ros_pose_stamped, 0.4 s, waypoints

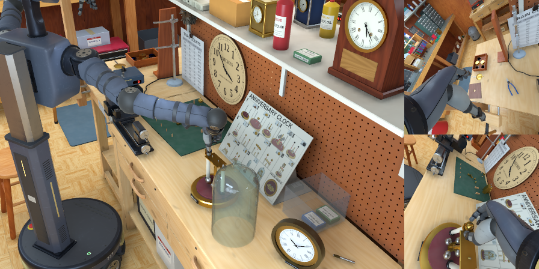R 85 -763 179, 0 0 -100, 83 56 0, 16, tips 15 25 124, 15 68 126, 7 44 74, -10 40 66, -21 39 60. L 540 176 456, 0 0 -100, -100 0 0, 96, tips 15 12 123, 21 -106 124, 4 -106 125, -13 -107 122, -28 -104 102. Base. Camera -1114 -1381 1111, 74 40 -54, 48 -88 0
right_pose: {position: {x: 0.0853, y: -0.7627, z: 0.1786}, orientation: {x: 0.468, y: 0.884, z: -0.001, w: 0.002}}
right_gripper: {position: 0.0164}
right_thumb: {thumb_x: 0.0149, thumb_y: 0.0248, thumb_z: 0.1245}
right_index: {index_x: 0.0148, index_y: 0.0685, index_z: 0.1257}
right_middle: {middle_x: 0.0066, middle_y: 0.0438, middle_z: 0.0736}
right_ring: {ring_x: -0.0100, ring_y: 0.0401, ring_z: 0.0660}
right_little: {little_x: -0.0215, little_y: 0.0388, little_z: 0.0596}
left_pose: {position: {x: 0.5400, y: 0.1758, z: 0.4565}, orientation: {x: 0.707, y: -0.707, z: 0.000, w: 0.000}}
left_gripper: {position: 0.0960}
left_thumb: {thumb_x: 0.0151, thumb_y: 0.0120, thumb_z: 0.1231}
left_index: {index_x: 0.0211, index_y: -0.1056, index_z: 0.1242}
left_middle: {middle_x: 0.0040, middle_y: -0.1062, middle_z: 0.1253}
left_ring: {ring_x: -0.0125, ring_y: -0.1069, ring_z: 0.1215}
left_little: {little_x: -0.0281, little_y: -0.1044, little_z: 0.1022}
base: {forward: 0.0000, left: 0.0000, turn_left: 0.000}

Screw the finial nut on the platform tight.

right_pose: {position: {x: 0.0849, y: -0.7636, z: 0.1787}, orientation: {x: 0.469, y: 0.883, z: -0.002, w: 0.000}}
right_gripper: {position: 0.0000}
right_thumb: {thumb_x: 0.0149, thumb_y: 0.0297, thumb_z: 0.1245}
right_index: {index_x: 0.0158, index_y: 0.0595, index_z: 0.1258}
right_middle: {middle_x: 0.0065, middle_y: 0.0440, middle_z: 0.0734}
right_ring: {ring_x: -0.0101, ring_y: 0.0401, ring_z: 0.0659}
right_little: {little_x: -0.0207, little_y: 0.0390, little_z: 0.0590}
left_pose: {position: {x: 0.5406, y: 0.1755, z: 0.4563}, orientation: {x: 0.707, y: -0.707, z: 0.000, w: 0.000}}
